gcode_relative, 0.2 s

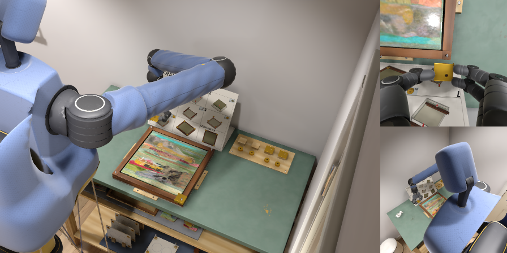R 741 -86 78, 0 0 -100, 0 100 0, 35, tips 0 -29 159, 15 28 160, -15 28 160. Base. Camera -646 -862 1571, 66 28 -70, 43 -90 5

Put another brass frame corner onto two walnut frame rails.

G91 G1 X-19.7 Y0.4 Z-9.1 A0.8 B0.1 C0.0 S20.0
